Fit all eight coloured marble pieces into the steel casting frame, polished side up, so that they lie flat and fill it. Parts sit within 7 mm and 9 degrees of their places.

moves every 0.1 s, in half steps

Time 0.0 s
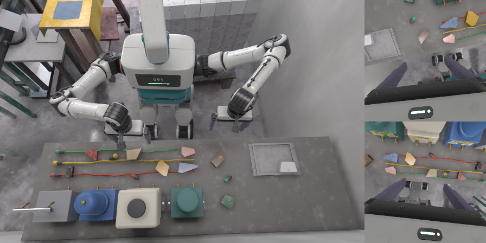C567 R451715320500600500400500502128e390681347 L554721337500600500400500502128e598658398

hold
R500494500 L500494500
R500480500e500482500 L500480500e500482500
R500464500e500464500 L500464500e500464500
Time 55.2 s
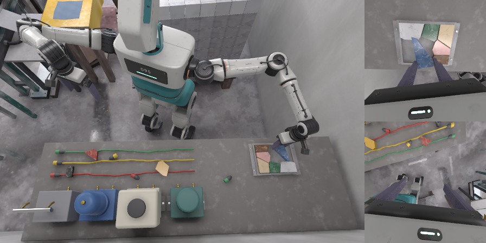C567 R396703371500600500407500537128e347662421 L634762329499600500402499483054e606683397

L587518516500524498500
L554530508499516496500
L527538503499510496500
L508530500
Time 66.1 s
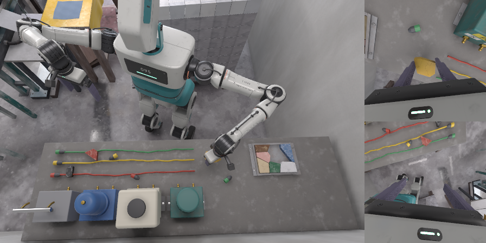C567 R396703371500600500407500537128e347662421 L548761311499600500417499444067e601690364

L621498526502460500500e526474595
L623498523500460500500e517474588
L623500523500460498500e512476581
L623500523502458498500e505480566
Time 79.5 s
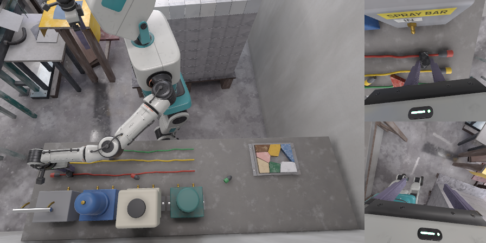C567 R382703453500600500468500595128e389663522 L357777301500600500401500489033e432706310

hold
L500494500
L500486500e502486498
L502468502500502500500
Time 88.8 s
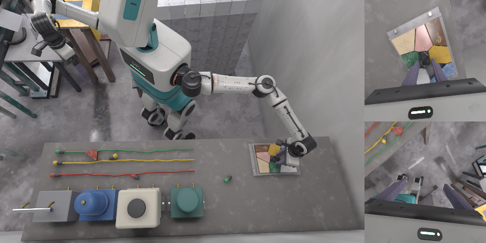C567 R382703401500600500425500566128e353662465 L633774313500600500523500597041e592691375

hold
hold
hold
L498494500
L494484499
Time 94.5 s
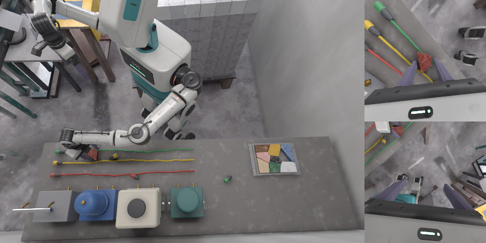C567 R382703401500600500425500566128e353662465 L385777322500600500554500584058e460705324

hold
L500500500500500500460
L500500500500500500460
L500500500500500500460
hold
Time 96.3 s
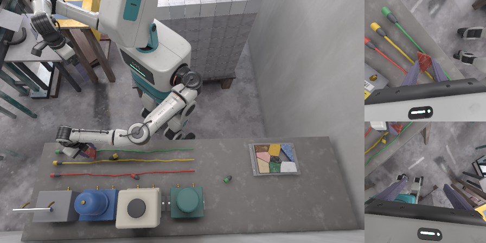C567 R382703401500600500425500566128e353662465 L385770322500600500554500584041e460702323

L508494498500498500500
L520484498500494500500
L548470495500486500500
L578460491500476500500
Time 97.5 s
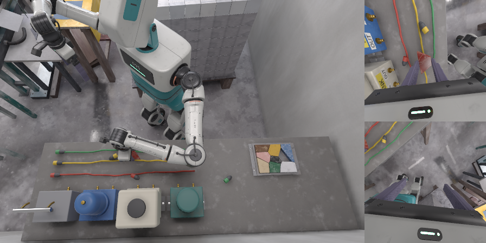C567 R382703401500600500425500566128e353662465 L445760316499600499495500600041e515703301

L627500494502462498500
L627500494502462498500e627478527
L628502496502462498500
L628500496502462498500
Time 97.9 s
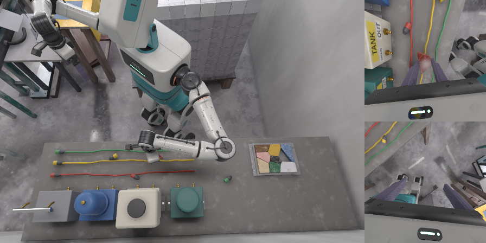C567 R382703401500600500425500566128e353663465 L473760314499600499466500594041e544699306

L628500496502464498500
L626500496502464498500
L626500498502464498500
L626498498500464498500
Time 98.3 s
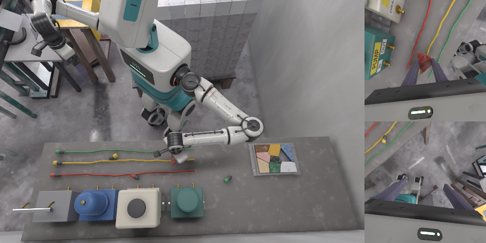C567 R382703401500600500425500566128e353663465 L500760313500600500442500581041e571691325

L626498500500462500500
L626500500500462500500
L624500501502464498500e550462623
L624498501502464498500e535474618
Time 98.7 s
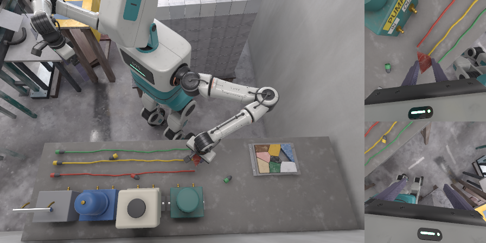C567 R382702401500600500425500566128e353662465 L528760313499600501421499562041e587681353

L624498501500462498500e521476612
L627500502500462498500e511480602
L625500505500464498500e505488589
L625498505500464498500
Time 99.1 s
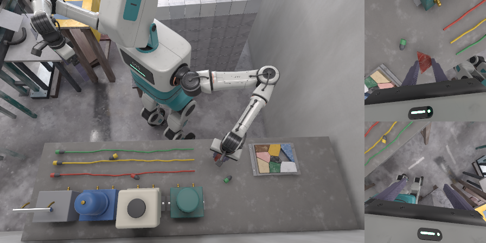C567 R382702401500600500425500566128e353662465 L555760313499600500407499537041e591677375

L625498505500464498500
L625500505500464498500
L625500506500462498500
L624498509502462498500e498506523
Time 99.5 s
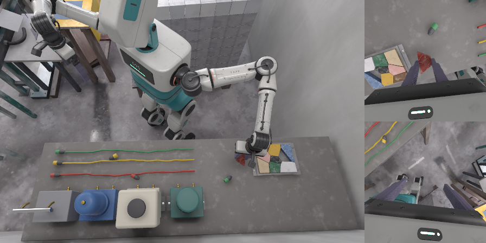C567 R382703401500600500425500566128e353662465 L583760314499600500400499510041e590676386

L626498508500464498500
L626500508500464498500
L624498509500464498500
L624500509502464498500
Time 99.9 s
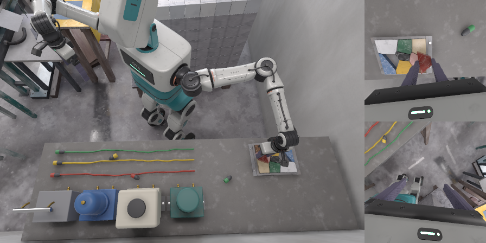C567 R382703401500600500425500566128e353662465 L610760315499600500402499482041e590678387

L624500511502462498500
L620502510499464496500
L607508508499468496500
L589518507500474498500
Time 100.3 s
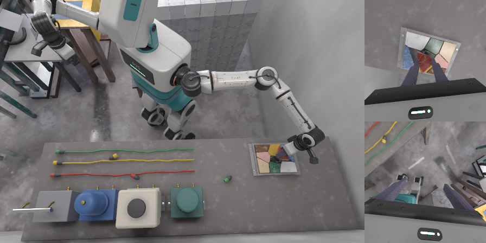C567 R382703401500600500425500566128e353662465 L635762318499600500410499457041e591682379

L558530503500484498500
L529538501501492496500
L510532498
L502518498
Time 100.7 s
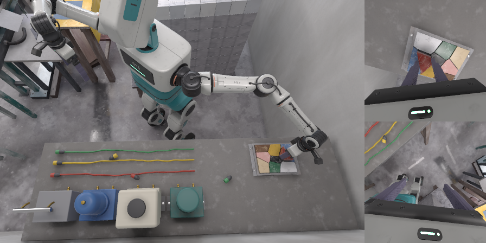C567 R382703401500600500425500566128e353662465 L641769318500600500412500452041e592688373

L499506496500500500500
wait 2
L500500500
hold
L500502500
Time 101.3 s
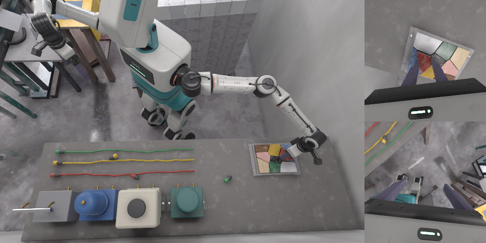C567 R382703401500600500425500566128e353662465 L641769318500600500412500452041e592688373

L500506498500498500500
L500508498
L500508500
L500508500
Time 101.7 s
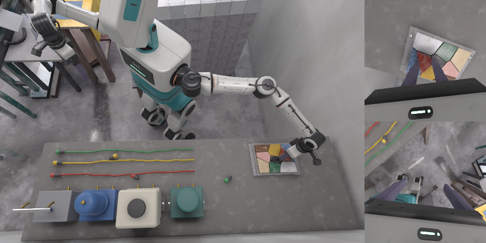C567 R382703401500600500425500566128e353662465 L641771318500600500413500451041e592689372

L500508500
L500508500
L500510500
L500510500
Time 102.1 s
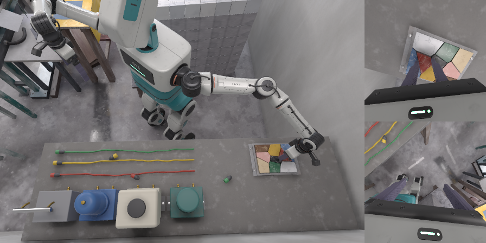C567 R382703401500600500425500566128e353662465 L641773318500600500413500451041e592690372

L500508500
hold
hold
hold
L500500500500500500514
L500500500500500500508
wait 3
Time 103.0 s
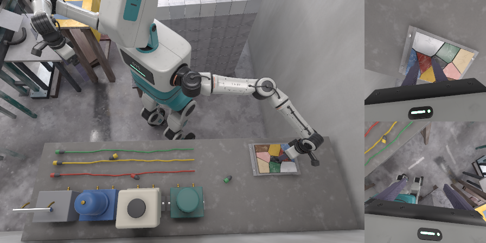C567 R382703401500600500425500566128e353662465 L641774318500600500413500451041e592691372

hold
hold
hold
L500498500
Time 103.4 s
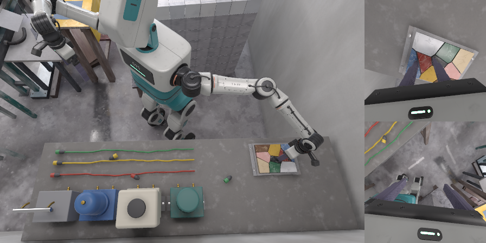C567 R382703401500600500425500566128e353662465 L641774318500600500413500451049e592691372

L500494500
L500482500498500500500
L498464500
L495446505500500500540
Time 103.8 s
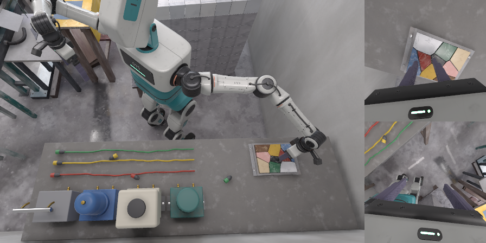C567 R382703401500600500425500566128e353662465 L641768318500600500413500451049e592689373

L487432509500500500540
L480424512500500500540
L473424517500500500540
L475436517500500502540
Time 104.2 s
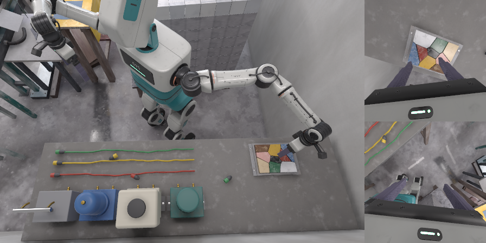C567 R381703401500600500425500566128e353662465 L637752321501600499413500451095e591680380

L484452511500500502539
L493472503
L498488500
hold
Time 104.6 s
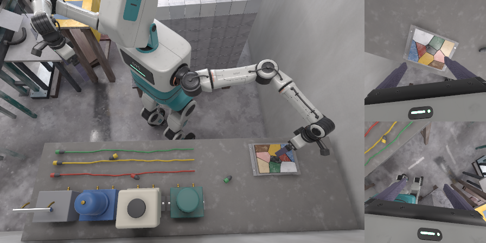C567 R382703401500600500425500566128e353662465 L635747322500600500413500451128e590676382

L500500500
hold
hold
hold
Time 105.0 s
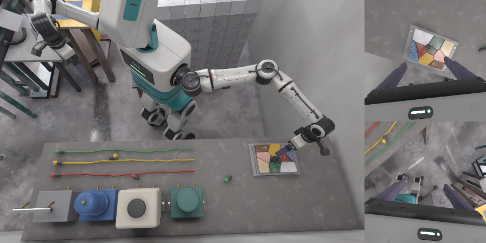C567 R382703401500600500425500566128e353662465 L635747322500600500413500451128e590676382

hold
hold
hold
hold
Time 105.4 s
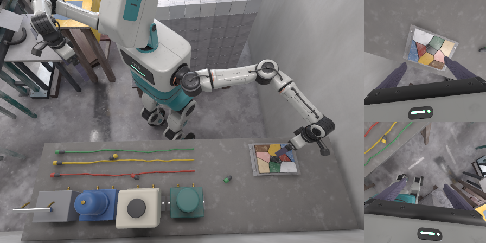C567 R382703401500600500425500566128e353662465 L635747322500600500413500451128e590676382

done
